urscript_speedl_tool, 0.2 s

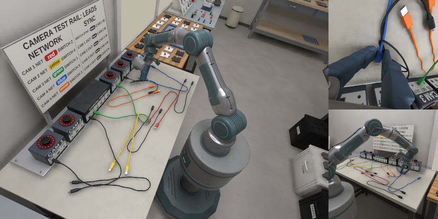R -4 826 981, -13 94 -32, -34 -34 -88, 19. Base. Camera 842, 13 74 66, 99 -17 0

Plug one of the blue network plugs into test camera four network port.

speedl(in_tool([0.003, -0.007, 0.011, 0.00, 0.00, 0.00]), a=5)
rq_move(201)
set_base([0.000, 0.000, 0.00])
